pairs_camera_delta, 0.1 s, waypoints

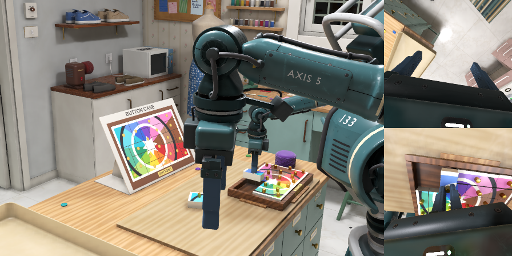R 229 148 1614, -2 96 29, 21 -28 94, 10. L 33 100 622, -2 95 30, -14 29 -95, 110. Base. Camera 1569, 2 -95 -30

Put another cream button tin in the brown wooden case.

R: position x=+1 y=+1 z=+0 rotation rx=+0.0 ry=-1.0 rz=-0.2 grip=-10 | L: position x=+0 y=+1 z=+0 | base forward=+0 left=+0 turn_left=+0.0
